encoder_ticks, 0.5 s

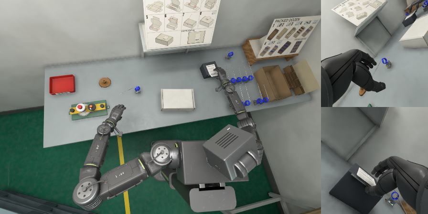R joints 31 35 -34 65 -64 4 108, 689 -287 93, 65 16 -74, 72 18 67, 34, tips 13 16 105, 18 62 106, 4 63 105, -11 63 102, -23 65 92. L joints 73 120 -106 124 -19 15 89, 336 424 193, 35 -15 -93, -86 35 -38, 50, tips 13 -8 105, 17 -71 105, 3 -71 105, -10 -71 102, -23 -73 92. Torso joints 881. Base. Camera 91 279 1133, 29 -10 -95, -4 -99 9
2396,2447,1664,2784,1318,2098,3279,34,13,16,105,18,62,106,4,63,105,-11,63,102,-23,65,92,2882,3413,841,3456,1837,2217,3064,50,13,-8,105,17,-71,105,3,-71,105,-10,-71,102,-23,-73,92,881,0,0,2048

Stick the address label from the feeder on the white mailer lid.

2400,2452,1655,2788,1320,2093,3286,34,13,16,105,18,62,106,4,63,105,-11,63,102,-23,65,92,2878,3412,844,3457,1836,2216,3066,50,13,-8,105,17,-71,105,4,-71,105,-10,-71,102,-23,-73,91,881,0,0,2048
